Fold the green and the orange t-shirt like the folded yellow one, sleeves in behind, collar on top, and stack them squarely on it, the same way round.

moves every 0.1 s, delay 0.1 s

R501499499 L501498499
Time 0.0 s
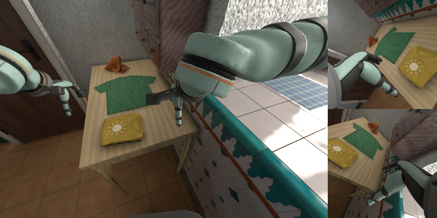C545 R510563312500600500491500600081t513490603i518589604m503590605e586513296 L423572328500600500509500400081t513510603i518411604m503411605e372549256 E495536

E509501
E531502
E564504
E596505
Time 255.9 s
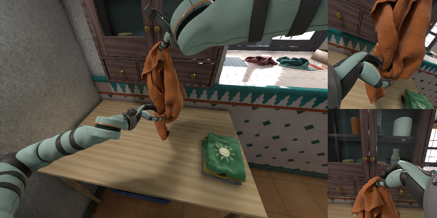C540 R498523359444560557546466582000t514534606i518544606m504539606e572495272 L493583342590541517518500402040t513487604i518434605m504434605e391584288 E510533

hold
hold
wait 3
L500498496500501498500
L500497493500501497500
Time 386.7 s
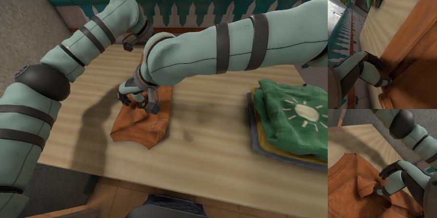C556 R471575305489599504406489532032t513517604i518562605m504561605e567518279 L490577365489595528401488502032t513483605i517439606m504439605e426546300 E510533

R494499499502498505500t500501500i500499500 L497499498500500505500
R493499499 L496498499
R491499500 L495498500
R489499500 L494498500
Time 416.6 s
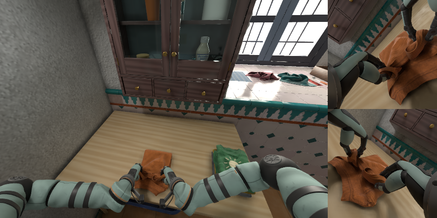C536 R498657319469593521482472594018t513524604i518554606m503556606e579585290 L467657324505596528485528405017t513476604i518446606m504446605e392598281 E510533

R501498497489502497500t500496500i500504500m500503500e493485509 L500497497488503500500t500504500i499495499m499495500e498484512
R500498497489502497500 L500497497488503500500i500500499
R500497497489502497500t500501500i500499500m500499500 L499498497489503501500i500501500
R500497497489502497500 L499498497489503501500
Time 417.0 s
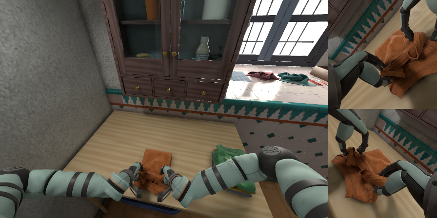C536 R498657318473596509483487598032t513517605i518562606m503561605e577579293 L467657323505599512482513403032t512483604i518438605m503439605e390591285 E510533

R501498497489502497500 L500498497489502500500
R501498497490502497500 L500498497490502500500
R501498497492501497500 L500498498491502500500
R501498498493501498500 L500498498492502500500
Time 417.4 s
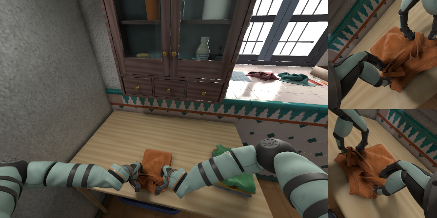C536 R498656316478597492487505599030t513518604i518561605m504561605e575574296 L466657321505600494478496403031t513483604i518439605m503439605e390586288 E510533

Re495492503
hold
hold
R501498499500500500500
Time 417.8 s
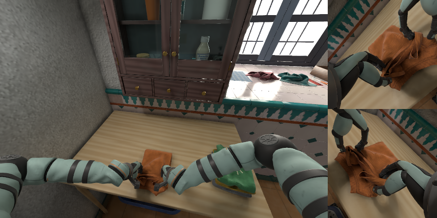C537 R498656316479597488487510599030t513518604i518561605m504561605e573571297 L466657321505599489476490403031t513483604i518439605m503439605e390584290 E510533

hold
hold
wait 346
R501501495 L500500497500499501500
R501503492500499501500 L500502494500498502500
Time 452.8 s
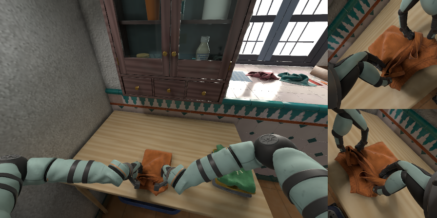C536 R498656316479597487487510599030t513518604i518561605m504561605e573571297 L466657321505599489476490403031t513483604i518439605m503439605e390584290 E510533

R501503491500498501500 L500502492500498503500
R501502491500498501500 L500502492501498503500
R500501491 L499501492501498502500
R499500491500499501500 L499500492500499502500e502501501
